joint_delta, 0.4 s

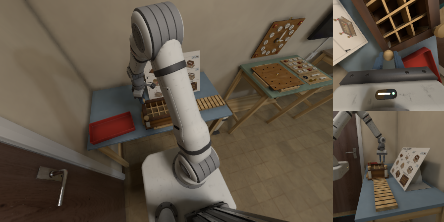R joints -18 31 112 0 38 131, 528 152 116, -1 -1 -100, -92 38 1, 28. Torso joints 538. Base. Camera -7 131 738, 54 -15 -83, -26 -97 0

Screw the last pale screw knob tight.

R500500500501499571490
